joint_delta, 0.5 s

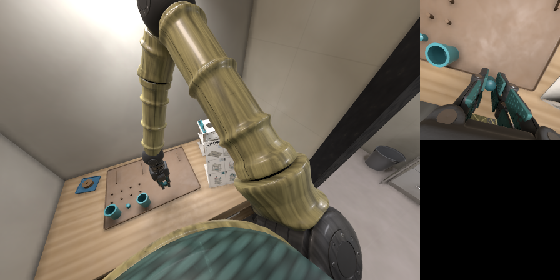R joints 130 0 18 122 -60 -16 80, 578 -79 142, 1 0 -100, -16 -99 0, 18. Torso joints 775. Base. Head -36 43. Camera 117 -48 829, 59 -42 -68, -58 -81 0

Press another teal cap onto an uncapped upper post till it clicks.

R553692516457536329331482 B500500500 E501500
